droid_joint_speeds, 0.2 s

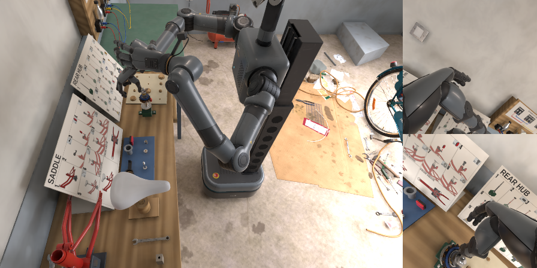R joints 82 39 -74 91 68 -72 64, 636 18 973, -20 2 -98, 97 15 -20, 57, tips 16 11 123, 27 85 125, 6 85 125, -13 41 67. L joints 31 58 15 115 -105 56 -96, 547 171 1321, 39 -91 -16, -92 -38 -9, 96, tips 17 13 122, 29 -106 123, 6 -107 125, -18 -107 121. Torso joints 623. Base. Camera 404 876 1754, -9 -60 -79, -100 6 7

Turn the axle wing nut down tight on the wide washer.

[0.19, -0.06, -0.10, 0.00, 0.12, -0.02, 0.11, 0.57, -0.002, -0.005, 0.000, 0.000, 0.000, 0.000, 0.000, 0.000, 0.000, 0.000, 0.000, 0.000, 0.04, 0.03, 0.04, -0.03, 0.05, 0.04, -0.01, 0.00, 0.000, 0.000, 0.000, 0.000, 0.000, 0.000, 0.000, 0.000, 0.000, 0.000, 0.000, 0.000, -0.024, 0.000, 0.000, -0.01]
